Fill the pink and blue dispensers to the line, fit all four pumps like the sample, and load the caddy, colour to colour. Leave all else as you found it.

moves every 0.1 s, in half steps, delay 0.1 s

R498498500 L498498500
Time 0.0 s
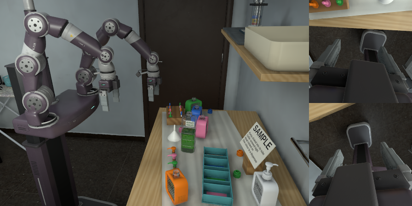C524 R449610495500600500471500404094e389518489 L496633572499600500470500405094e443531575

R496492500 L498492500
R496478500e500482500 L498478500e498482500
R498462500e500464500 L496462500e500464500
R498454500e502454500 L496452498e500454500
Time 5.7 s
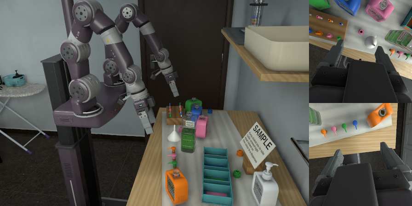C524 R494622461528595488493490401094e440509481 L529626565530595499512496401080e471515574

R466532503477480526500e528514507 L577550470488430518500
R470530507477478526500 L577552468488428518500
R474528507479478526500 L575550466488430518500
R474526507481480528500 L571546468490436516500
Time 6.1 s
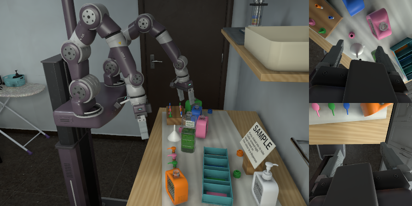C524 R487629460513596476511475404094e445513482 L545637558516599504559494420080e490528567

R472526507481480528500 L563542469492446514500
R472526507483478528500 L557536473492454510500
R474526507485478528500 L549530477492464508500
R472526505485478528500 L538526481494472506500
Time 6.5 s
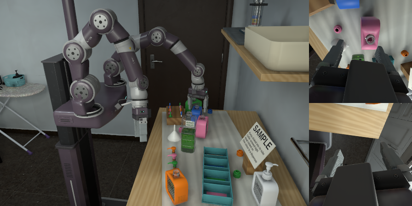C524 R482634462499593464531466411094e453518485 L559646551503600502587499450080e505544564

R472526501487478528500 L522516488496484502500
R470528499489478530500
R468534497495476528500
R464542495501476524500
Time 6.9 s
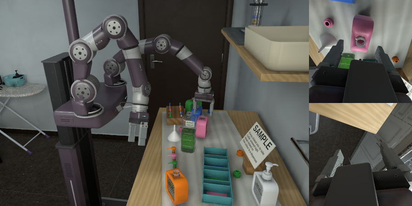C524 R477640462486588455552468421094e463524488 L564650549500600500593500462080e509552563

R464546493514478514500 L498498500500500500500
R466548495526484503500
R472540497532492491500
R478532500534496483500
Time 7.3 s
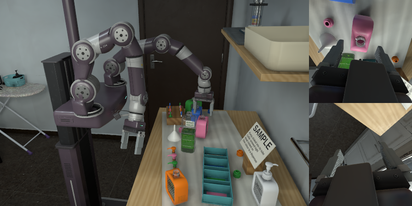C524 R470650461483590460567481428094e468530485 L565650549500600500592500462080e509552563

R484524502533500477500
R488518502531502477500
R492516502531502475500
R494514502531504475500
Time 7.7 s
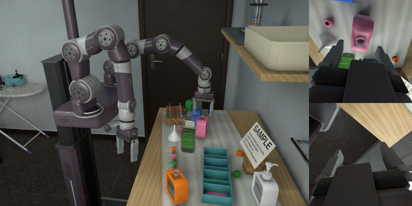C524 R467656461497598482565488425094e456531476 L564650549500600500592500462080e509552563

R494512504529504475500e449516469 Le500500500
R496510502527504473500e473514457
R500510500525504471500e485516442
R500508498525504471500e490520428
